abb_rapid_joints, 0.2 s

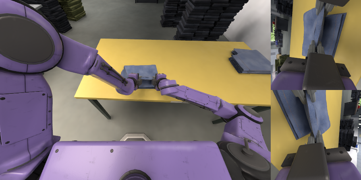R joints 50 54 116 133 -132 -92 9, 517 -136 858, 78 10 -61, 62 -1 79, 9. L joints 144 -10 31 120 6 39 -104, 519 -28 858, 73 -38 -57, -62 1 -79, 10. Torso joints 641. Base. Head 0 58. Camera 119 0 1342, 53 0 -85, 0 -100 0
T_ROB_R: MoveAbsJ [50.0,53.7,116.0,133.1,-131.9,-91.8,8.9], vmax, fine, tool0;
T_ROB_R: g_MoveTo 9.3;
T_ROB_L: MoveAbsJ [143.7,-10.4,31.0,120.3,6.0,38.9,-103.9], vmax, fine, tool0;
T_ROB_L: g_MoveTo 10.4;
Set_torso [640.9];
Set_base [0.0,0.0,0.0];
Set_head [-0.1,57.9];

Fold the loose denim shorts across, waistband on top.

T_ROB_R: MoveAbsJ [49.7,53.9,115.8,133.6,-132.3,-92.0,9.3], vmax, fine, tool0;
T_ROB_R: g_MoveTo 5.4;
T_ROB_L: MoveAbsJ [143.6,-10.8,31.1,120.7,5.8,39.7,-103.9], vmax, fine, tool0;
T_ROB_L: g_MoveTo 6.2;
Set_base [-0.1,0.0,0.0];
